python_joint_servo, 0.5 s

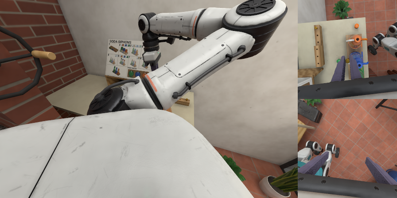R joints 18 109 14 128 -55 102 -138, 264 -352 298, 0 0 -100, 0 -100 0, 128. L joints 116 5 75 115 68 98 31, 218 533 268, 17 -7 -98, -43 -90 -2, 14. Torso joints 311. Base. Head 79 38. Camera 86 85 532, 15 77 -62, 98 -19 0
right.servo_j([0.312, 1.901, 0.245, 2.242, -0.957, 1.785, -2.415])
right.gripper.move(0.128)
left.servo_j([2.021, 0.093, 1.308, 2.001, 1.184, 1.717, 0.546])
left.gripper.move(0.014)
torso.move(0.311)
base.move(0.000, 0.000, 0.000)
head.move(1.380, 0.669)

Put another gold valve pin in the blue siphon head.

right.servo_j([0.314, 1.899, 0.244, 2.241, -0.958, 1.787, -2.415])
left.servo_j([2.082, 0.101, 1.204, 2.093, 1.056, 1.720, 0.407])
left.gripper.move(0.006)
